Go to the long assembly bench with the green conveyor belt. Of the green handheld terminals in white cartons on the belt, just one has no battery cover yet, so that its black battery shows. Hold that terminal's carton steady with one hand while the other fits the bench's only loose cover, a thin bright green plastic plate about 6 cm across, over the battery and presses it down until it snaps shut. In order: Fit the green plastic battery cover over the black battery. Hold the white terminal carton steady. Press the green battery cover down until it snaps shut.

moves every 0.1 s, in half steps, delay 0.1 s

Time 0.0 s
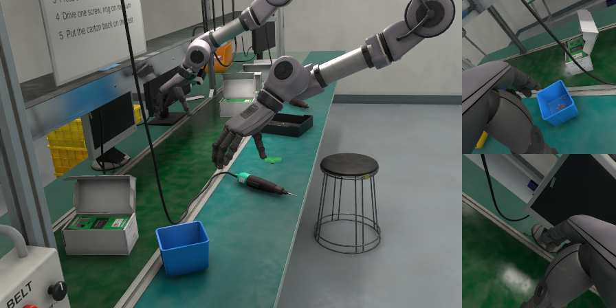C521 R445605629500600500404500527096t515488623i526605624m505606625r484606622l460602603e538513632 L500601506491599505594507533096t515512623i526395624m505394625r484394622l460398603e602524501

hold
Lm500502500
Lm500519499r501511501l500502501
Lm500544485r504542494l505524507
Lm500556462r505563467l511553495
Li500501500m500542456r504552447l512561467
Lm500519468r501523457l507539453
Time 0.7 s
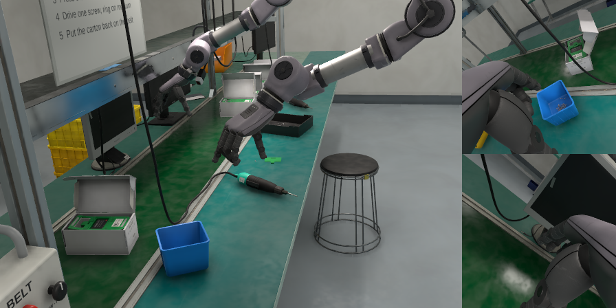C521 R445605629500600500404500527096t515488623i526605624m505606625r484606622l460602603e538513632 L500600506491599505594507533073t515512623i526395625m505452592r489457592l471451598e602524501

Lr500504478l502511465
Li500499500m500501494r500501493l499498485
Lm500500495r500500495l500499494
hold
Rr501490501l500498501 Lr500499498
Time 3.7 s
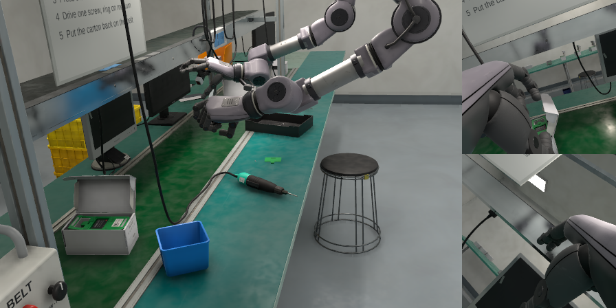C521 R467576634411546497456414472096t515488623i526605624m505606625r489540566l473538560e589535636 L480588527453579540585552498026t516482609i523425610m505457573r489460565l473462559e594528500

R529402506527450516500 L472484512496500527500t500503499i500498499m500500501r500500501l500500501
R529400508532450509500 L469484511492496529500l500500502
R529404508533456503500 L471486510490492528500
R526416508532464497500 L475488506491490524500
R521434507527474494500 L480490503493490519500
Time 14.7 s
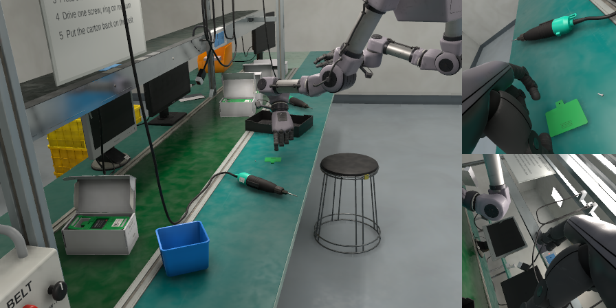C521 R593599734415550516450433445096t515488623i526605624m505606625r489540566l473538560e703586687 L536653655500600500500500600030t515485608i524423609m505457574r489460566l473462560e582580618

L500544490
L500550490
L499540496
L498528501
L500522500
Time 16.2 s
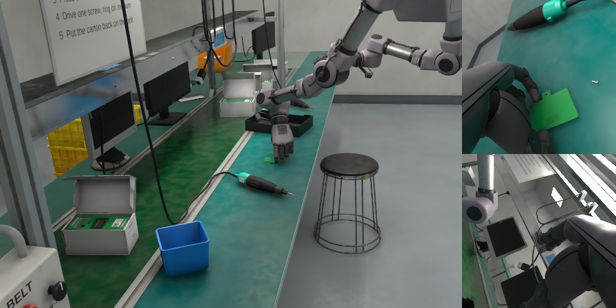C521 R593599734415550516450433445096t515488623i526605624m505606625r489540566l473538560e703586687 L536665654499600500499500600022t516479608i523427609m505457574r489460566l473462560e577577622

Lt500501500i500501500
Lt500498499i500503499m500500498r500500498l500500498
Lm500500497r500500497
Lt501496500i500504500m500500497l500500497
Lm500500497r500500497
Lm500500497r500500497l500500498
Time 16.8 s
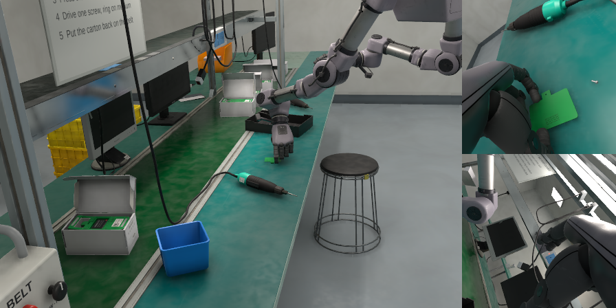C521 R593599734415550516450433445096t515488623i526605624m505606625r489540566l473538560e703586687 L536665654499600500499500600022t516479608i523428609m505457571r489460563l473462557e577577622

hold
L503500500t500497500m500500497r500500497l500500498
L503494500
L503486500m500500497r500499498l500500498
L502480499t501496499i500504499m500499498r500499498l500499498
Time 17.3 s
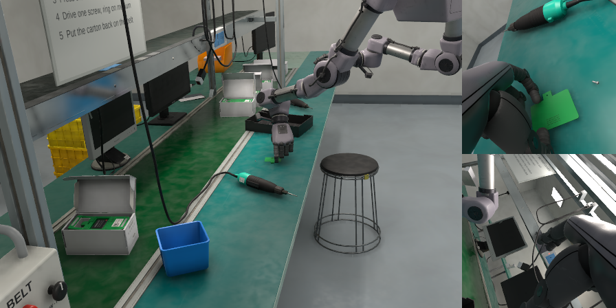C521 R593599734415550516450433445096t515488623i526605624m505606625r489540566l473538560e703586687 L536664654500600500500500600020t515478608i523429609m505456566r489459559l473462554e578578621

L500474500m500499498
L499470498r500499499
L499466506503502500500l500499499
L502464512507508502500t500496499
L505460522512514506500
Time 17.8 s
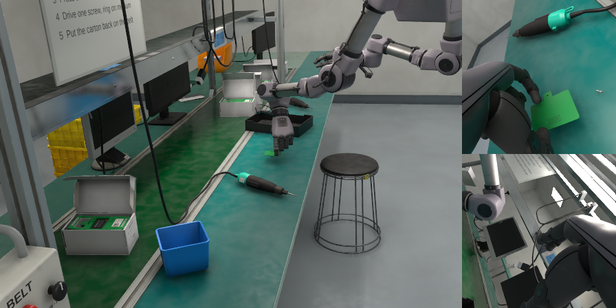C521 R593599734415550516450433445096t515488623i526605624m505606625r489540566l473538560e703586687 L536656655499600503502497600021t516478608i523429609m505455565r488458557l472461552e582581617

L510450525518518506500
L516438526522522508500
L519430523525526508500
L524424519526526510500
L530416517527528511500
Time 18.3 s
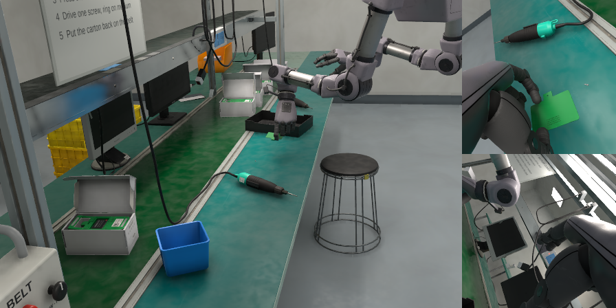C521 R593599734415550516450433445096t515488623i526605624m505606625r489540566l473538560e703586687 L539642661495598520520481596020t515478608i523429609m505455565r488458557l472461552e592585610

L534406513527528511500
L539402510526528513500
L539398504526528513500
L542394502526528513500
L540402498523524512500
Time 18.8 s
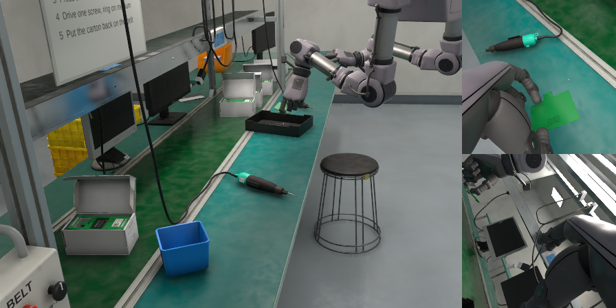C521 R593599734415550516450433445096t515488623i526605624m505606625r489540566l473538560e703586687 L549614664493589546547462580020t515478608i523429609m505455565r488458557l472461552e611589600

L537410498520520512500
L532428495518516509500
L525444495513514507500
L515466496507508505500
L507484499504504502500
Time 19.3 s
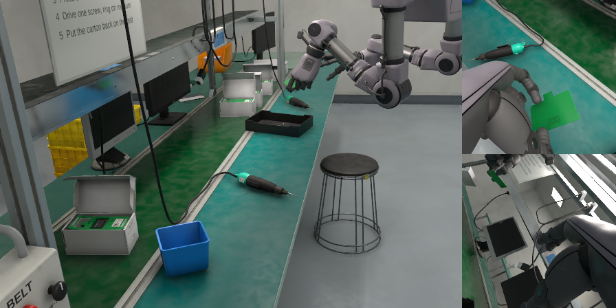C521 R593599734415550516450433445096t515488623i526605624m505606625r489540566l473538560e703586687 L556597664494581558560457567021t515478608i523429609m505455565r488458557l472461552e619589597

L503496500
hold
hold
R500504500 L500504500
R500512500e500512500 L500514500e501512502
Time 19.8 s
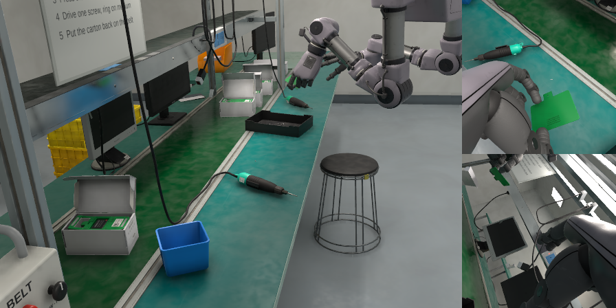C521 R593599734415550516450433445096t515488623i526605624m505606625r489540566l473538560e703586687 L557596664494581559561456566021t515478608i523429609m505455565r488458557l472461552e619589597

R500526500e500528500 L500528500e503528503
R500540500e500542500 L500540500e503542503
R500552500e500546500 L500550500e502546499
R500556500e497546500 L499556498e503546495
R500552500e500544500 L500552500e502544496
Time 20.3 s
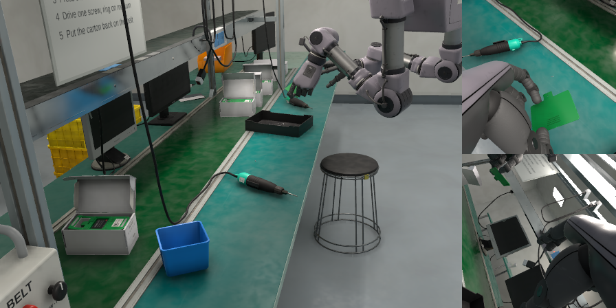C521 R593610734415550516450433445096t515488623i526605624m505606625r489540566l473538560e703596686 L557607664494581559561456566021t515478608i523429609m505455565r488458557l472461552e620598596

R500546500e500544500 L500546500e502544499
R500542500e500544500 L498542501e501544502
R500542500e500544500 L500542500e501544502
R500542500e500544500 L500542500e500544503
R500546500e500546500 L500546500e500546500
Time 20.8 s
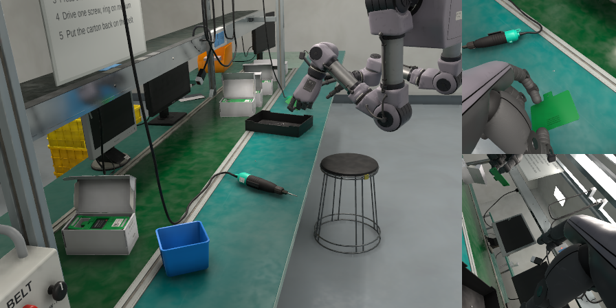C521 R593622734415550516450433445096t515488623i526605624m505606625r489540566l473538560e703607686 L557619664494581559561456566021t515478608i523429609m505455565r488458557l472461552e620609596

R500544500e500544500 L500544500e500544500
R500544500e500544500 L500544500e500544500
R500542500e500542500 L500540500e501542502
R500538500e501542502 L500538500e500542503
R500528500e503542500 L500528500e496542508
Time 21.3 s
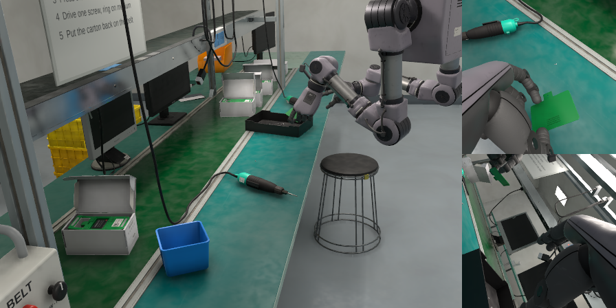C521 R593633734415550516450433445096t515488623i526605624m505606625r489540566l473538560e703618686 L557630664494581559561456566021t515478608i523429609m505455565r488458557l472461552e620621596

R500514500 L500514500e498526507
hold
hold
hold
hold
hold
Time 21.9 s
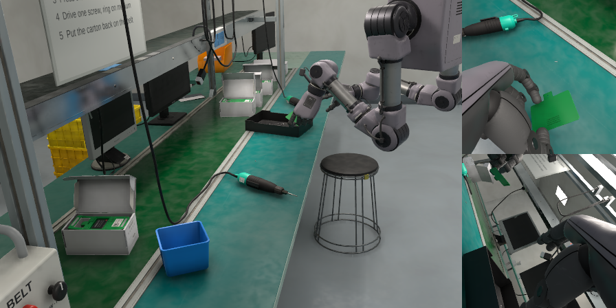C521 R593634734415550516450433445096t515488623i526605624m505606625r489540566l473538560e703622687 L557631664494581559561456566021t515478608i523429609m505455565r488458557l472461552e619624597

B500503501
B499507501
B498513502
B496520503
B495526505
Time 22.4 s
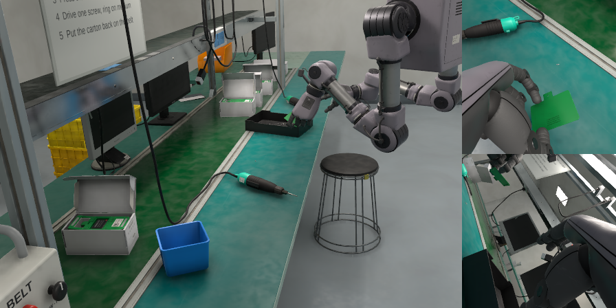C521 R589634731415550516450433445096t515488623i526605624m505606625r489540566l473538560e700622683 L554631660494581559560456567021t515478608i523429609m505455565r488458557l472461552e617624593

B494532505
B494537506
B493543507
B492547508
L498500497 B490552509
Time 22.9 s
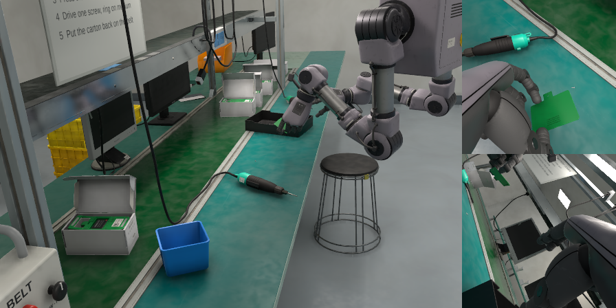C521 R575634713415550514451433444096t515488623i526605624m505606625r489540566l473538560e687622668 L541631641492581558559456568021t515478608i523429609m505455565r488458557l472461552e606624576

B489557510
Lt502496499i500505498 B489561510
B488565511
B488567511
B487571512
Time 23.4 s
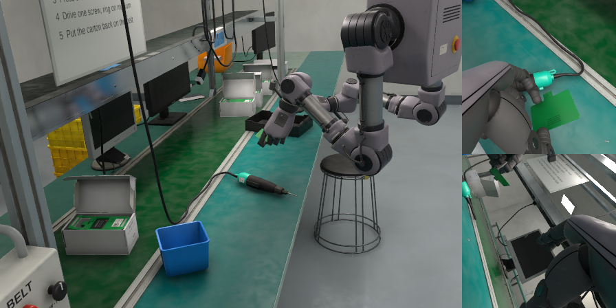C521 R553634684414550511453433442096t515488623i526605624m505606625r489540566l473538560e667622643 L522631611490581558556456570021t516478608i523429609m505455565r488458557l472461552e589624548

B487574513
B486576513
B486576513
B486576513
B486577513
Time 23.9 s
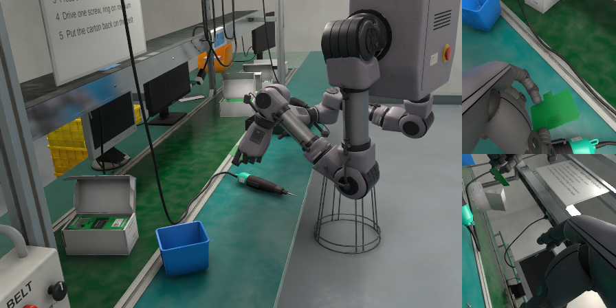C521 R528634646414550507456433440096t515488623i526605624m505606625r489540566l473538560e643622611 L500631572488581558553456573021t516478608i523429609m505455565r488458557l472461552e569624512

B486576513
B485578513
B486576513
B486573512
B487572512
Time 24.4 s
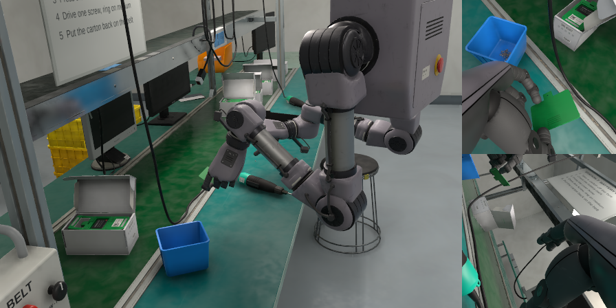C521 R504634608414550503459433438096t515488623i526605624m505606625r489540566l473538560e621622578 L480631533485581557550456575021t516478608i523429609m505455565r488458557l472461552e552624476

R501500502 B487569512
B488567512
B489563511
B489560510
B490555509
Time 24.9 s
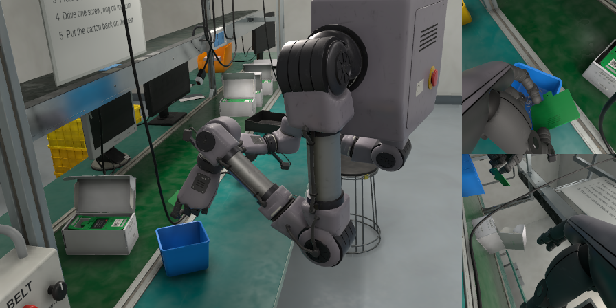C521 R485634575414550500461433436096t515488623i526605624m505606625r489540566l473538560e603622550 L464631498483581556547456577021t516478608i523429609m505455565r488458557l472461552e538624445

Lt500496499 B491551508
B492545508
B493540507
B494533506
B495527504
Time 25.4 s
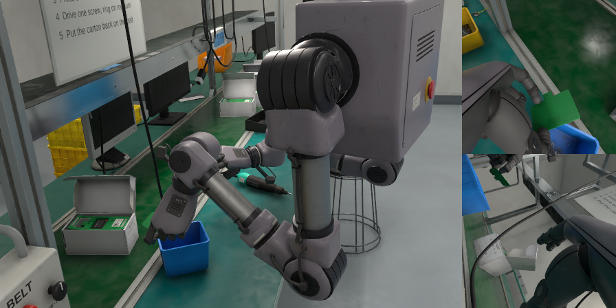C521 R473635551414550497463433436096t515488623i526605624m505606625r489540566l473538560e592622530 L454631475481581556545456578021t516478608i523429609m505455565r488458557l472461552e530624423

B496522504
B497516503
B498510502
hold
hold
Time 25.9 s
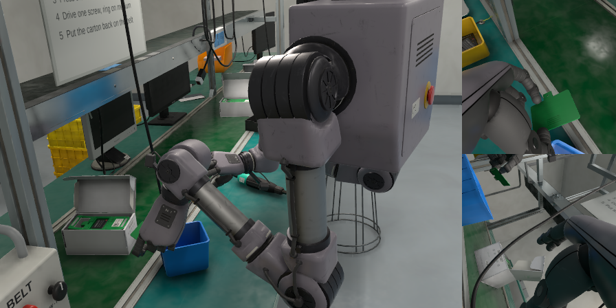C521 R470634544414550496464433435096t515488623i526605624m505606625r489540566l473538560e588622523 L451631467481581556544456579021t516478608i523429609m505455565r488458557l472461552e527624416

hold
hold
hold
R485496501504494503500 L475504512495510503500
R470490501505490506500 L446510531487520506500
